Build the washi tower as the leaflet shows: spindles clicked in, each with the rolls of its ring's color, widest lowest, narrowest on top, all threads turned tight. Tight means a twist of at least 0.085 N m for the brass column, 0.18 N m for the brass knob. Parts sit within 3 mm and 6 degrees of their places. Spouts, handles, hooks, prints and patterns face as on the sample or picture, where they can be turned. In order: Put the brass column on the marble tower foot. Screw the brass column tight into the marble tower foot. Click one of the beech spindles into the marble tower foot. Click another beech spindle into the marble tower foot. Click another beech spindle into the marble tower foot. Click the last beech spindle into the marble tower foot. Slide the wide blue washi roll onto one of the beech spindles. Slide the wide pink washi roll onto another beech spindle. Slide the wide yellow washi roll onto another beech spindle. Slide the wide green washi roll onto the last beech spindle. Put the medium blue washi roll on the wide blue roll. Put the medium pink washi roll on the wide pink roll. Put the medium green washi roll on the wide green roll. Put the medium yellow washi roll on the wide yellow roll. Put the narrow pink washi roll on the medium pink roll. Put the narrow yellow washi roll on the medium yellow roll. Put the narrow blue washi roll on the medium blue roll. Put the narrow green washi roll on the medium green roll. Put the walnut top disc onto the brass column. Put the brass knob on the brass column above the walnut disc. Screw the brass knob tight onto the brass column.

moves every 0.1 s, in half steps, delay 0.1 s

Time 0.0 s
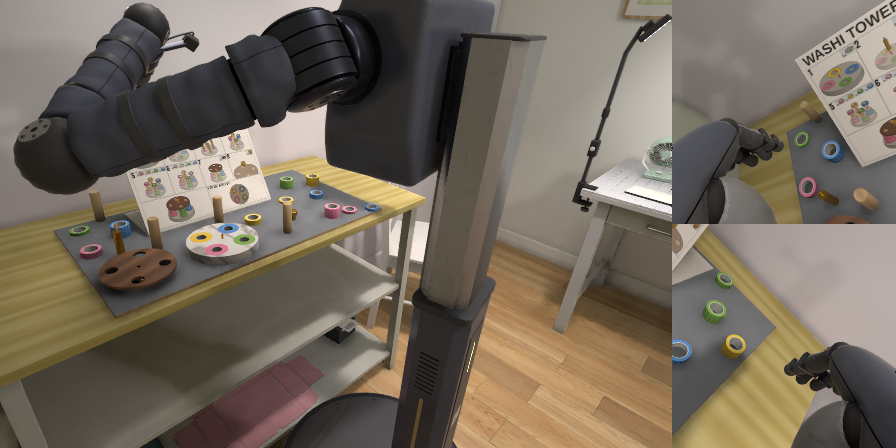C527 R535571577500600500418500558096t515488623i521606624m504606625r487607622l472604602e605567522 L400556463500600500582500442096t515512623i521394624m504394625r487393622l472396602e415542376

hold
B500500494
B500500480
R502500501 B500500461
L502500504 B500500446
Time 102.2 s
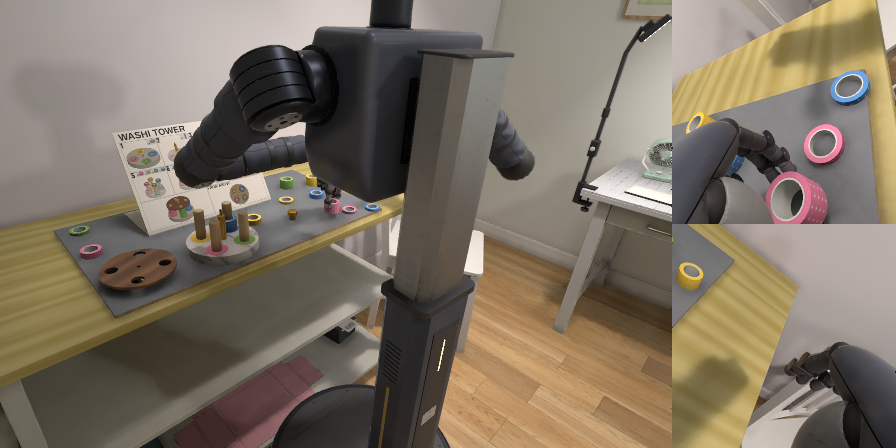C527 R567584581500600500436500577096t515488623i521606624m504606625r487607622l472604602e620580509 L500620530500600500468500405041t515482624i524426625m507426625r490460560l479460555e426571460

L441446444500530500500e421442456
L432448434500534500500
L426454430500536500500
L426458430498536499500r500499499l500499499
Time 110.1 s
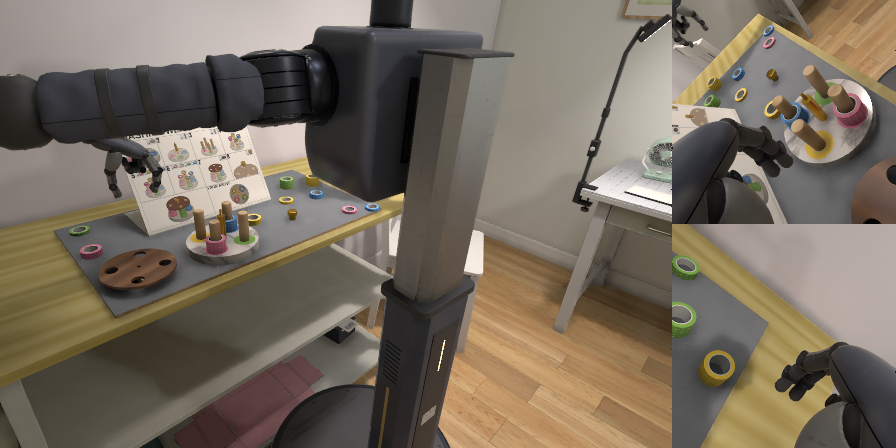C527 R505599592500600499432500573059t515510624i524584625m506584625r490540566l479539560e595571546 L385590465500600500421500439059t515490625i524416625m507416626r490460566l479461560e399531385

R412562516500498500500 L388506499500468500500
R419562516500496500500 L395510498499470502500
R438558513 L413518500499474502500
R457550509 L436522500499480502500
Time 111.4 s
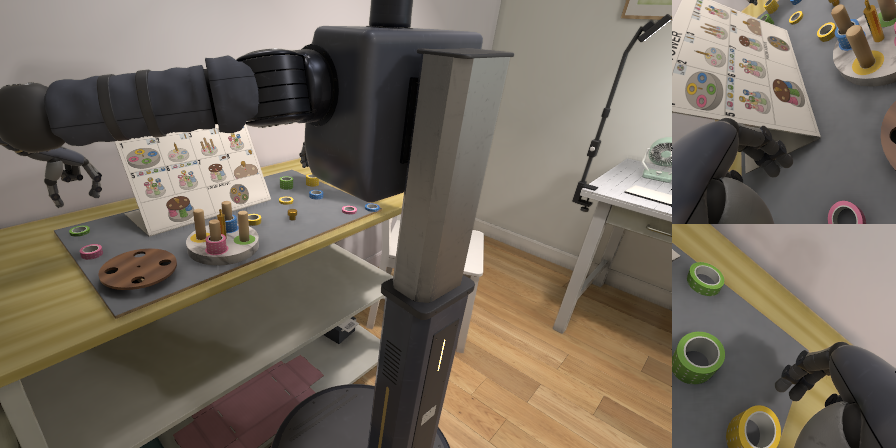C527 R485618595500600500430500571057t515512624i524583625m506584625r490540566l479539560e575581545 L358596465500600500442500419059t515490625i524416625m507416626r490460566l479461560e396535394

R499530502t500504500i500498500m500498500r500500499l500500499
R500532500t500499500
R500528500i500499500m500499500r500500501l500500501
R500522500t500499500r500500501l500500501
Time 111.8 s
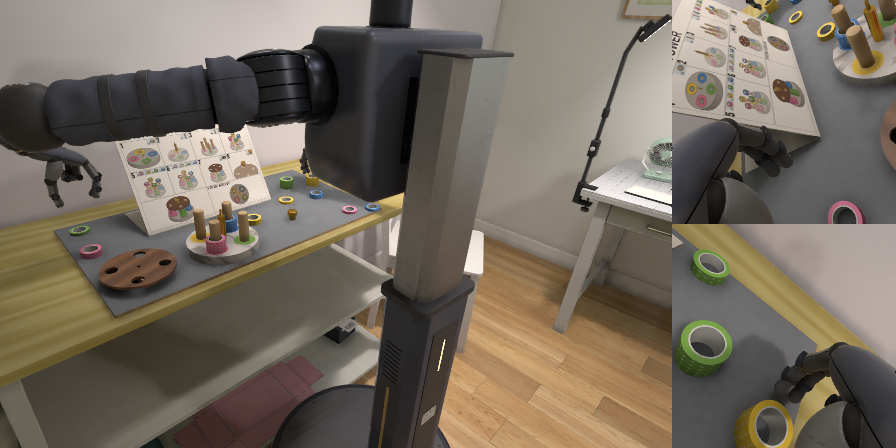C527 R485625596500600500430500571053t515514624i524581625m506581625r490540565l478539559e574582544 L358596465500600500442500419059t515490625i524416625m507416626r490460566l479461560e396535394

R500514500
Rt500505500i500495500m500496500
R500502500m500496500
Ri500495500m500496500
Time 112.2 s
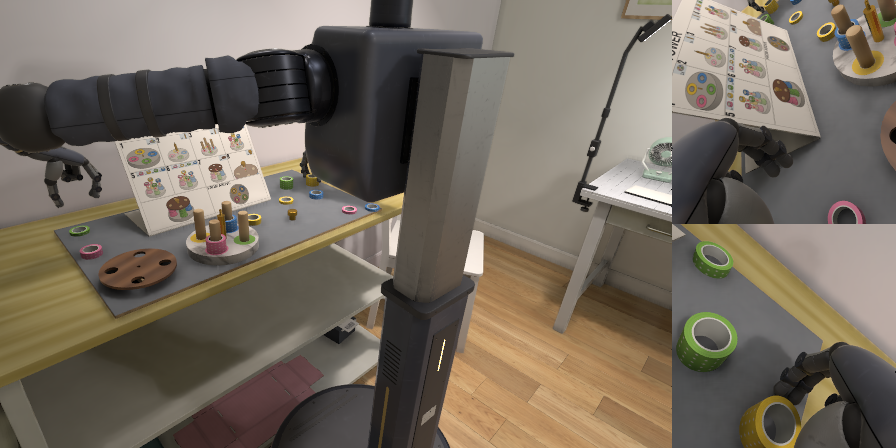C527 R485627596500600500430500571046t515517624i524577626m506578625r490540566l478539560e574583543 L358596465500600500442500419059t515490625i524416625m507416626r490460566l479461560e396535394

Rt500504500i500495500m500496500
Ri500498500m500496500
Rt500499500i500500499m500496500
Rt500502500i500498500m501500500
Rt500507499i500495499m500499499r500500498l501500498
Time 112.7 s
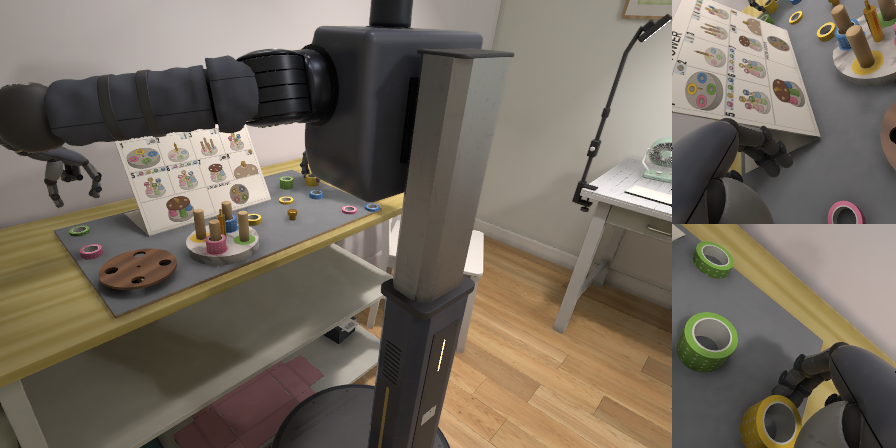C527 R485627596500600500430500571043t515517624i524575625m506574625r490540566l478539560e574583543 L358596465500600500442500419059t515490625i524416625m507416626r490460566l479461560e396535394

Rt500509499r500500497
Rm500497500r500500497l501501497
Rt501507499m500497500r500500497
Rr500500497l501500497
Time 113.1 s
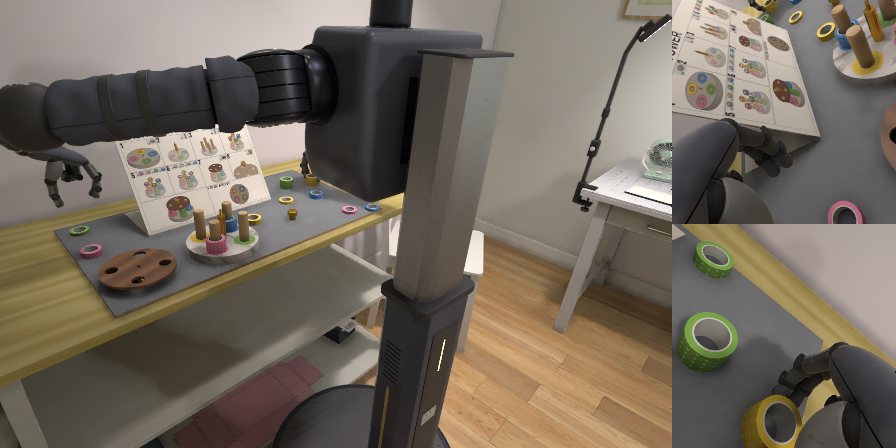C527 R485627596500600500430500571041t514518624i524574625m506574625r490540563l479540557e574583543 L358596465500600500442500419059t515490625i524416625m507416626r490460566l479461560e396535394

Rr500500497l500500498
hold
R501496498t501507499r500501497l500501498
R501478498500498500500
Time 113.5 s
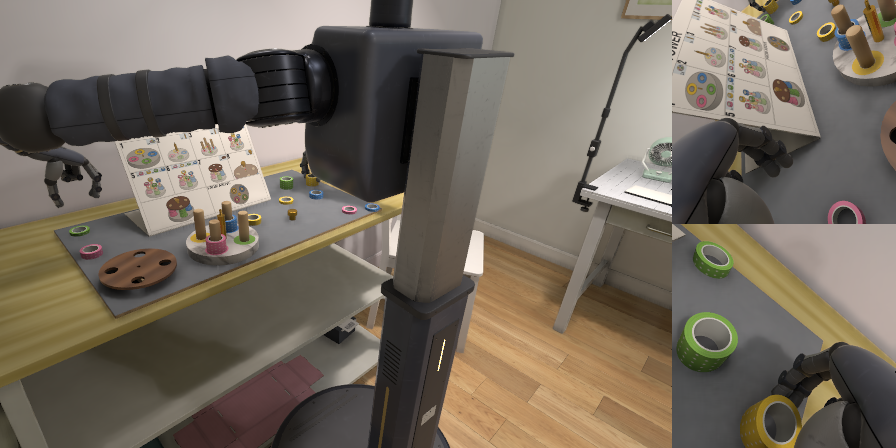C527 R485627596500600500430500571041t515518624i524574625m506574625r490540560l479540555e574583544 L358596465500600500442500419059t515490625i524416625m507416626r490460566l479461560e396535394

R501456498500494500500
R499432494502488501500r500501499l500501499
R497416486500482500500
R491408473500478500500
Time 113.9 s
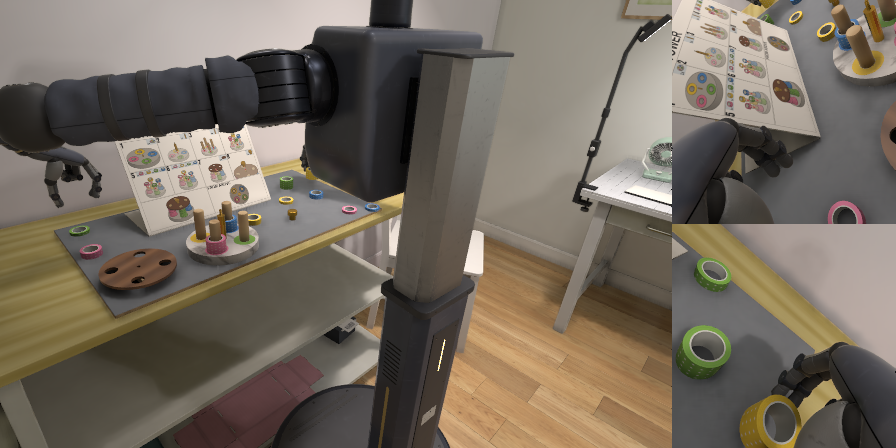C527 R485616595500600500426500567041t515518624i524574625m506574625r490541558l478541553e576579547 L358596465500600500442500419059t515490625i524416625m507416626r490460566l479461560e396535394

R486408458500476500500
R481416443500474500500
R474426432498474499500
R469438422498476499500
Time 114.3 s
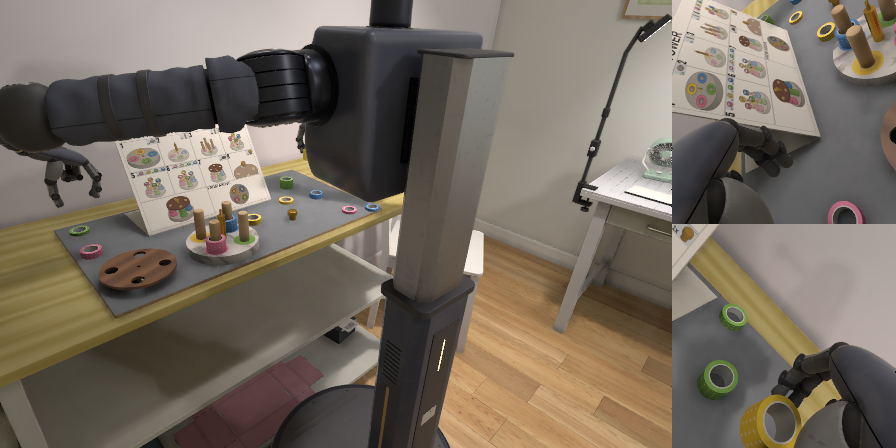C527 R481597585500600501415499552041t515518624i524574625m506574625r490542558l478541553e574574551 L358596465500600500442500419059t515490625i524416625m507416626r490460566l479461560e396535394

R466448415499476502500
R462460410499474502500
R458470408498474499500
R457476407498476499500
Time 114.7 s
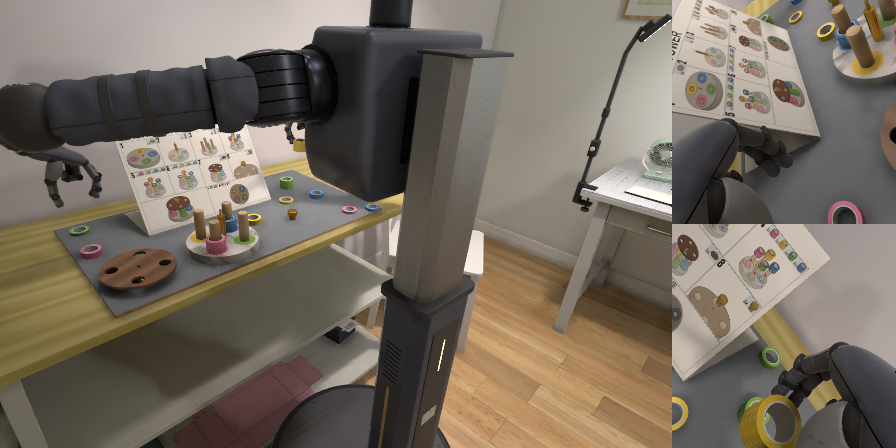C527 R474587566500600500406499535041t515518624i524574625m506574625r490542558l478541553e567574552 L358596465500600500442500419059t515490625i524416625m507416626r490460566l479461560e396535394

R455482406500476500500
R452488407500476500500
R452492407500474500500
R451496408500474500500
